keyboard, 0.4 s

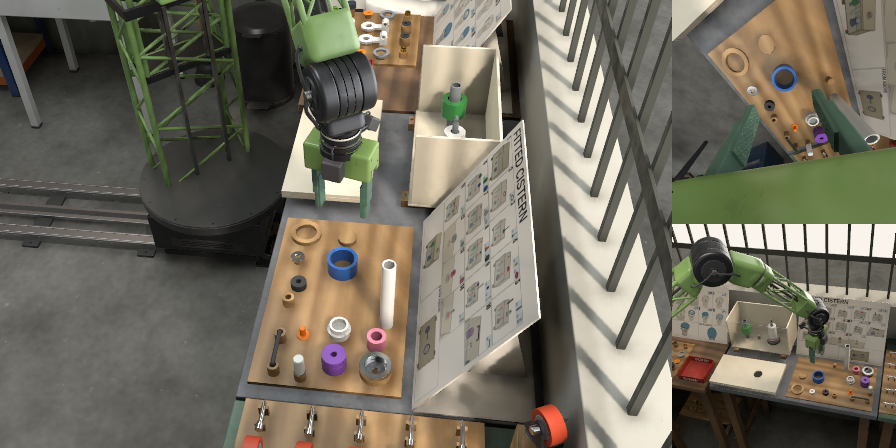R -7 851 885, 0 100 1, 93 0 -38, 70. Base. Camera 1819, -1 71 70, 100 2 0

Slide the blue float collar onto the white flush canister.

> a3 f77 s4
